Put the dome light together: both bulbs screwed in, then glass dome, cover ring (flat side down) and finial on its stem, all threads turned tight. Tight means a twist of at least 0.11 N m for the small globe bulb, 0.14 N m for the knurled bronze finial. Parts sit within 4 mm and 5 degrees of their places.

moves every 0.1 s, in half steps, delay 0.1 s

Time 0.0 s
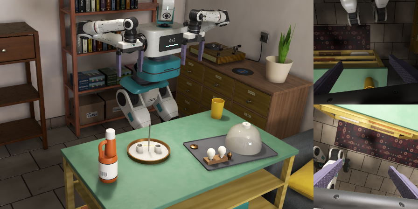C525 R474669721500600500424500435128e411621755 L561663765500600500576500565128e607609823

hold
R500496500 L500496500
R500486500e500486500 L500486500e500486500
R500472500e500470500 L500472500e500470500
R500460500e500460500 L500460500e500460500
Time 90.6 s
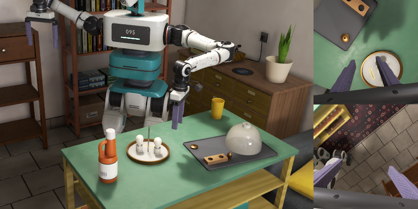C525 R363635716500600500403500523128e353589787 L537690621500600500461500408056e588618673

L598486524
L598488524
L598490524
L600494522
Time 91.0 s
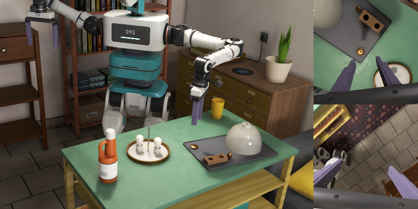C525 R363635716500600500403500523128e353589787 L559687627500600500461500408056e601617687

L600496522
L598498524
L598498524
L598500524
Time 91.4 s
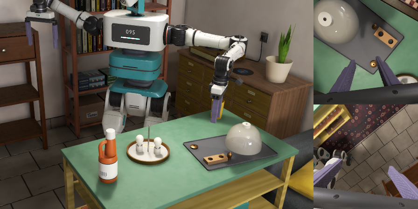C525 R363635716500600500403500523128e353589787 L581687632499600500461500408056e609617700

L598502524
L598506524
L598512524
L592520522
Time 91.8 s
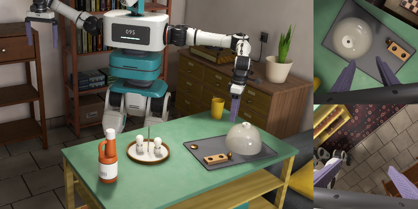C525 R363635716500600500403500523128e353589787 L603687638499600500461500408056e613617711

L580526520
L555526514
L527524507
L510514501
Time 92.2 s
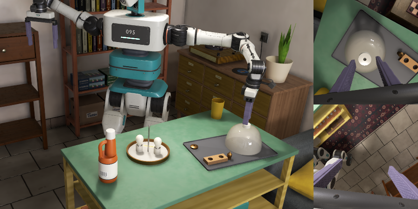C525 R363635716500600500403500523128e353589787 L618693641499600500461500408056e614617716

hold
hold
L498502500
L496504500
L496506500
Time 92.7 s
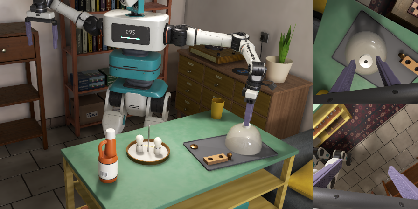C525 R363635716500600500403500523128e353589787 L618694642500600500461500408056e614617716

L498508500
L498510502
L500510502
L500510500498500500500
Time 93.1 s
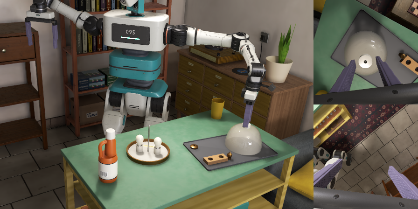C525 R363635716500600500403500523128e353589787 L618696642500600500461500408056e614617716

L500512498
L500510500
hold
L500502500
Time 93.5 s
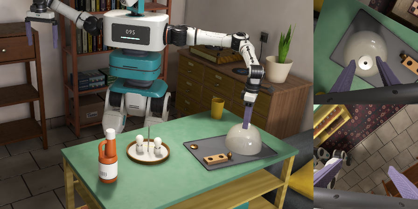C525 R363635716500600500403500523128e353589787 L618698642500600500461500408056e614617716

hold
hold
L500500500500500500473
hold
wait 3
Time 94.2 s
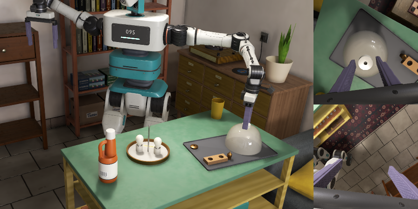C525 R363635716500600500403500523128e353589787 L618698642500600500461500408046e614617716

hold
hold
L500500500500500500493
L500500500500500500504
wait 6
L496484500
L490466497
L467444491500500500500
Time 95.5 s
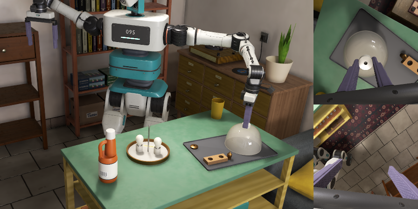C525 R363635716500600500403500523128e353589787 L617698642500600500461500408036e614617716

L441428488
L421428482
L414436481
L410442481
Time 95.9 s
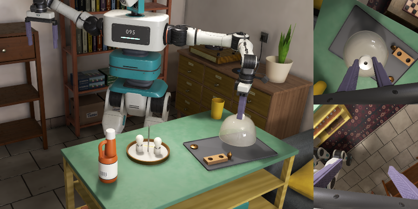C525 R363635716500600500403500523128e353589787 L606684639501600500462500408036e613616714

L406446480
L404450480e483492454
Re500498502 L402454480e479484448
L400458480
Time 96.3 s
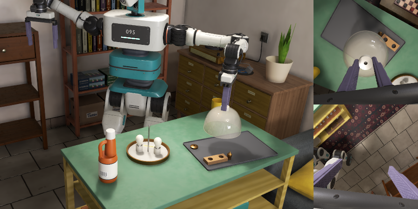C525 R363635716500600500403500523128e353589787 L585673635501600500462500408036e610616705

L402458478
L400462480
L400466480
L398470477
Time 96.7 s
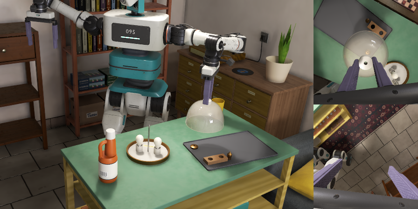C525 R363635716500600500403500523128e353589787 L563664630500600500462500408036e603613691

L396472477
L396476477e440480439
L396482477e436480443
L396490479e431484447
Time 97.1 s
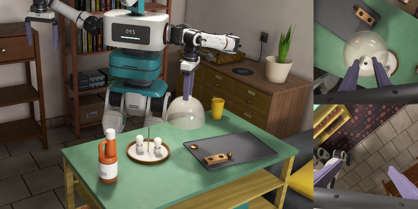C525 R363635716500600500403500523128e353589787 L540659625500600500462500408036e591609677

L394498479
L398512477
L404530480
L421554484
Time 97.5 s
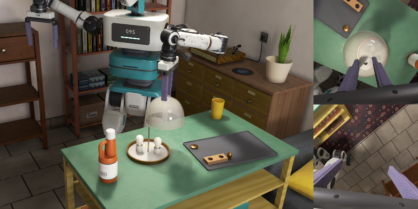C525 R363635716500600500403500523128e353589787 L517659620500600500462500408036e574608665

L443576488
L470590495e485534492
L492592499e498534498
L502570500e502528500
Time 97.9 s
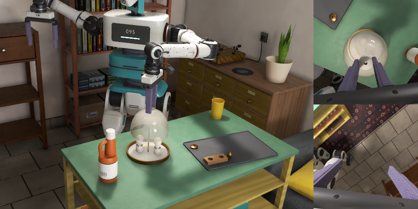C525 R363635716500600500403500523128e353589787 L503675617500600500461500408036e565614660

L504542500
L502516498
hold
hold
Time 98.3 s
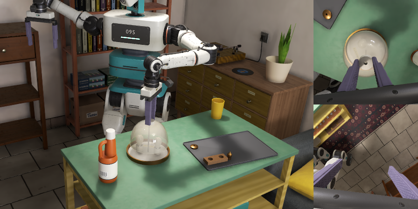C525 R363635716500600500403500523128e353589787 L504687617500600500461500408036e565618660

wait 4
L500494502
hold
hold
hold
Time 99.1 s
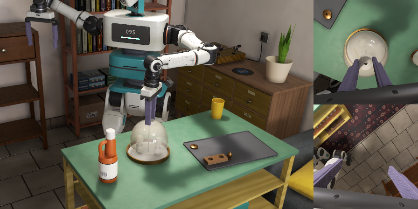C525 R363635716500600500403500523128e353589787 L504686617500600500461500408036e565618660

L500498500
L500502500
L498504500
L498506500
L500506500
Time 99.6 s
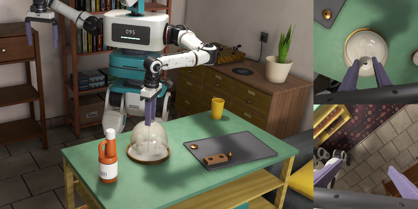C525 R363635716500600500403500523128e353589787 L503688617500600500461500408036e565619660

L500508500
L500508500
L500508500
L500506500
